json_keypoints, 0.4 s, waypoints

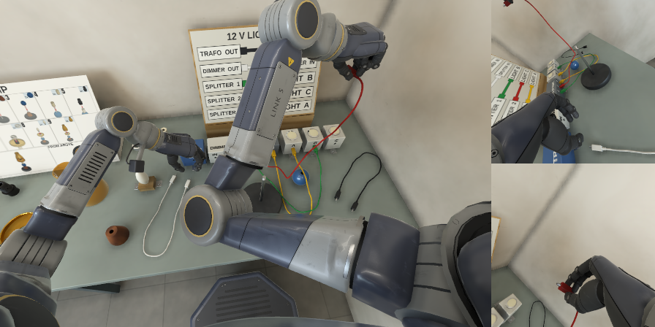R 493 -301 402, 12 -44 -89, 25 -85 46, 5, tips 15 34 125, 24 56 126, 5 53 125, -10 43 56, -22 42 51. L 478 108 127, 0 0 -100, -12 99 0, 28, tips 15 -25 125, 24 -68 126, 6 -69 125, -10 -40 66, -21 -39 60. Base. Camera 104 -9 687, 54 -8 -84, -14 -99 0
{"right": {"points": [479.0, -248.2, 509.0, 490.0, -290.5, 396.5, 496.3, -312.0, 408.0], "thumb": [14.8, 34.2, 124.7], "index": [24.3, 56.2, 126.1], "middle": [5.5, 52.8, 124.7], "ring": [-9.7, 42.9, 56.1], "little": [-21.8, 41.7, 51.2]}, "left": {"points": [478.4, 108.1, 247.3, 475.4, 132.4, 127.3, 481.2, 84.3, 127.2], "thumb": [14.7, -25.0, 124.7], "index": [23.5, -68.2, 125.6], "middle": [6.3, -68.6, 125.3], "ring": [-9.9, -40.2, 65.7], "little": [-21.4, -39.2, 59.5]}, "base": [0.0, 0.0, 0.000]}

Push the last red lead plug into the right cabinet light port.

{"right": {"points": [495.4, -320.6, 430.2, 497.3, -348.4, 313.0, 500.6, -367.2, 319.2], "thumb": [17.0, 52.7, 118.6], "index": [22.0, 46.5, 122.6], "middle": [5.2, 46.5, 121.6], "ring": [-9.8, 43.1, 56.0], "little": [-21.2, 40.9, 52.0]}, "left": {"points": [478.2, 107.9, 247.3, 475.2, 132.4, 127.4, 481.0, 84.2, 127.3], "thumb": [14.8, -24.9, 124.6], "index": [23.5, -68.7, 125.6], "ring": [-10.0, -40.1, 65.2], "little": [-21.2, -39.2, 59.6]}, "base": [-0.1, 0.0, 0.000]}
